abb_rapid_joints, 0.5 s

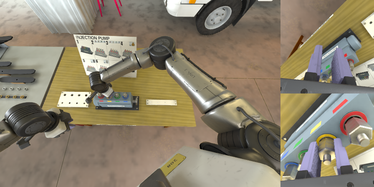R joints 82 12 -107 84 84 -71 141, 523 0 181, 0 0 -100, 93 38 0, 26. L joints 103 49 -111 124 90 -76 -17, 424 204 319, 0 0 -100, 100 -2 0, 20. Torso joints 446. Base. Camera 207 -33 790, 31 -22 -93, -57 -82 0
T_ROB_R: MoveAbsJ [81.9,12.4,-106.7,84.0,83.7,-71.1,141.5], vmax, fine, tool0;
T_ROB_R: g_MoveTo 25.6;
T_ROB_L: MoveAbsJ [102.6,49.0,-111.1,124.1,90.2,-75.9,-17.4], vmax, fine, tool0;
T_ROB_L: g_MoveTo 20.0;
Set_torso [446.3];
Set_base [0.0,0.0,0.0];

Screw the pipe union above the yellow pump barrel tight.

T_ROB_R: MoveAbsJ [82.7,12.3,-107.7,84.1,84.6,-69.9,98.7], vmax, fine, tool0;
T_ROB_R: g_MoveTo 37.6;
T_ROB_L: MoveAbsJ [102.6,49.1,-111.1,124.1,90.3,-76.0,-17.5], vmax, fine, tool0;
Set_base [0.2,-0.1,0.0];
